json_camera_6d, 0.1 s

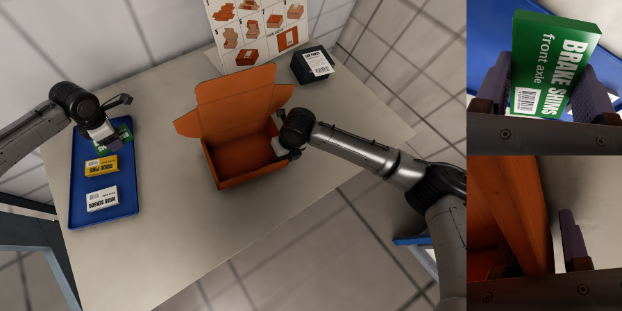R 161 -3 712, -1 40 92, 93 -32 15, 30. L -364 -53 664, 0 41 91, 58 74 -33, 57. Base. Head -6 66. Camera 678, 0 -41 -91
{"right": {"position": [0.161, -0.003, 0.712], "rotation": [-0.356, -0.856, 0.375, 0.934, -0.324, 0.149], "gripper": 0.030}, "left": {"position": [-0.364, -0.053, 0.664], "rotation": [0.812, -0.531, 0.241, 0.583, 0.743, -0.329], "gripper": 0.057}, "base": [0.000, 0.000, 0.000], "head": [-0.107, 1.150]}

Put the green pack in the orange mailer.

{"right": {"position": [0.161, 0.004, 0.722], "rotation": [-0.355, -0.852, 0.384, 0.935, -0.324, 0.146], "gripper": 0.030}, "left": {"position": [-0.312, -0.026, 0.643], "rotation": [0.571, -0.746, 0.344, 0.821, 0.520, -0.236], "gripper": 0.047}, "base": [0.000, 0.000, 0.000], "head": [-0.107, 1.151]}
